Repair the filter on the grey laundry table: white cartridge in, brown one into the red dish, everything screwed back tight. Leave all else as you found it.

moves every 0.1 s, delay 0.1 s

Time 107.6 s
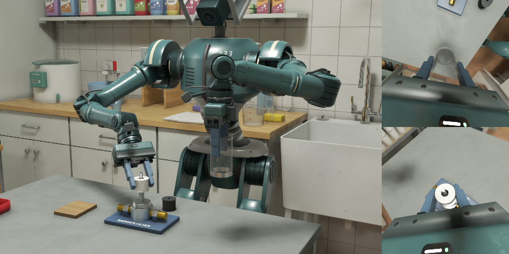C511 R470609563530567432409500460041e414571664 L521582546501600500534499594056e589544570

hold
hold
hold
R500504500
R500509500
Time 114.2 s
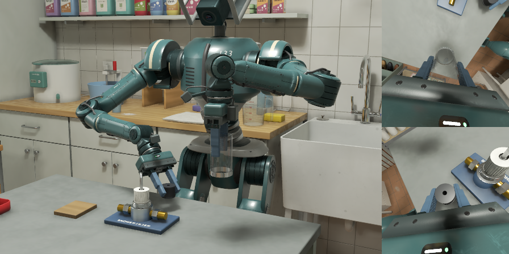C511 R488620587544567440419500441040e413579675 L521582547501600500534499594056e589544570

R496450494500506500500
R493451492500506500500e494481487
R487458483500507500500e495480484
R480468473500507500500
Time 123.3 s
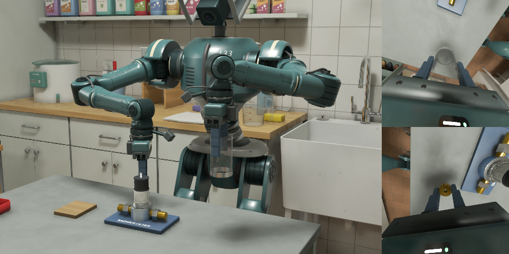C511 R467614599501600500506500400028e414553652 L521582547501600500534499594056e589544570

R501475496500482500500
R500478495501482500500
R501480493501482500500
R501482491500483500500
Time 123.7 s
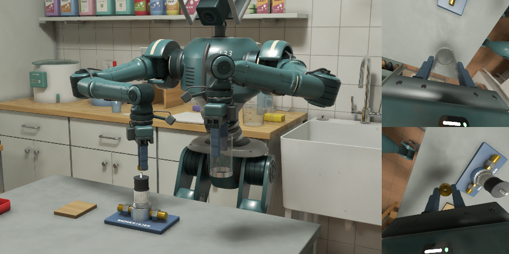C511 R467604597501600501533501406028e415547650 L521582547501600500534499594056e589544570

R501483489499483500500
R500485487500482500500
R500487482500482500500
R501490479500482500500
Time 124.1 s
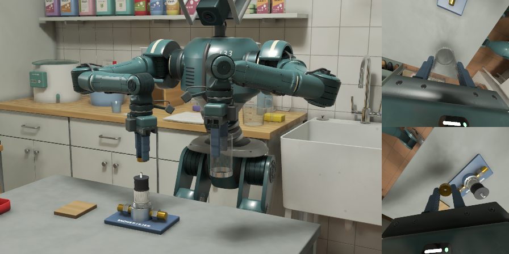C511 R467597592501600501554500416028e416544647 L521582547501600500534499594056e589544570

R501492477500482500500
R501495475499483500500
R501498473499483500500
R501499473500482500500
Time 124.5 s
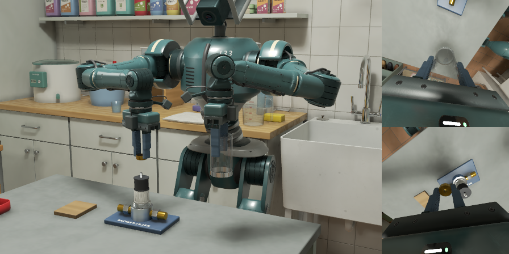C511 R468594582501600501574500433028e422542642 L521582547501600500534499594056e589544570

R501499473500482500500
R501500474499483500500
R501501481499486500500
R501502488499490501500
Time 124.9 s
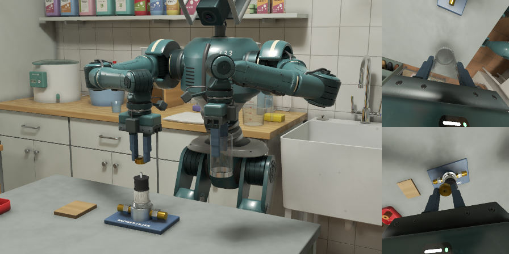C511 R469594570501600501589500455028e430541635 L521582546501600500534499594056e589544570

R500506493499494501500
R500510495500498500500
R500508497
hold
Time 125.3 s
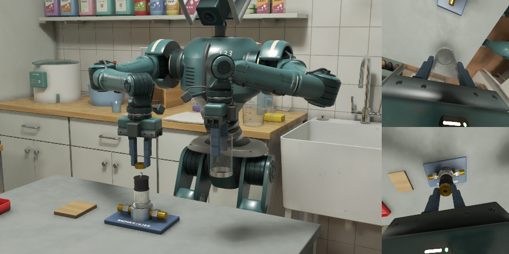C511 R469597566500600501593500464028e433542633 L521582547501600500534499594056e589544570

hold
hold
R500502500
R500505500
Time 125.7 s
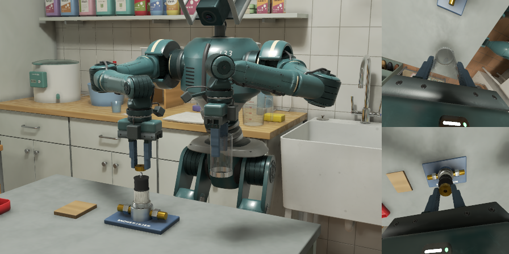C511 R469598566501600501593500464028e434542633 L521582547501600500534499594056e589544570

R500507501
R500506501
R500504501
R500503501
